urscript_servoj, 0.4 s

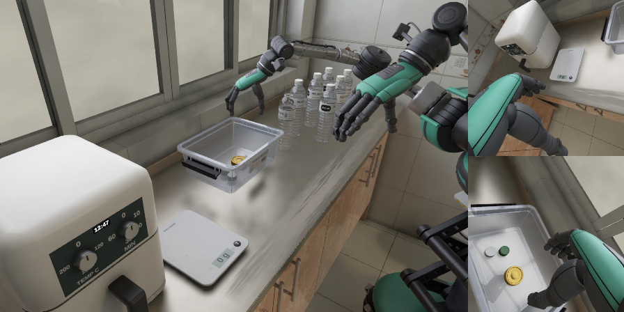R joints 145 46 -119 62 98 -66 22, 715 -382 204, -1 -1 -100, 99 -15 -1, 78, tips 15 0 124, 21 93 126, 4 93 126, -13 93 122, -27 92 108. L joints 145 27 -83 86 89 -97 60, 559 46 327, 0 0 -100, -100 0 0, 96, tips 15 12 123, 21 -106 124, 4 -106 125, -13 -107 122, -28 -104 102. Torso joints 99. Camera 912 589 604, -14 -86 -50, -99 16 1
servoj([2.5389, 0.8105, -2.0699, 1.0798, 1.7159, -1.1575, 0.3764]) # right
rq_move(47) # right
set_thumb([0.015, 0.000, 0.124]) # right
set_index([0.021, 0.093, 0.126]) # right
set_middle([0.004, 0.093, 0.126]) # right
set_ring([-0.013, 0.093, 0.122]) # right
set_little([-0.027, 0.092, 0.108]) # right
servoj([2.5380, 0.4655, -1.4423, 1.5063, 1.5452, -1.6903, 1.0391]) # left
rq_move(0) # left
set_thumb([0.015, 0.012, 0.123]) # left
set_index([0.021, -0.106, 0.124]) # left
set_middle([0.004, -0.106, 0.125]) # left
set_ring([-0.013, -0.107, 0.122]) # left
set_little([-0.028, -0.104, 0.102]) # left
set_torso([0.099])

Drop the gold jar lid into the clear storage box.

halt
